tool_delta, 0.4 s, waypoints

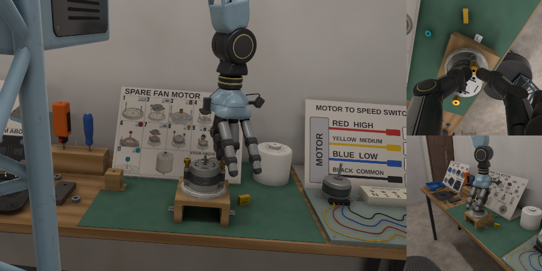R 74 332 847, -1 100 -1, 36 -1 -93, 5, tips 0 -15 175, 30 121 160, 0 13 177, -30 120 161. Base. Camera 1285, 2 32 95, 100 -6 0

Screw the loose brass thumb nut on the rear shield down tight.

R500501504500500553495t500504499i500496503m500493498r500496503 B500500499
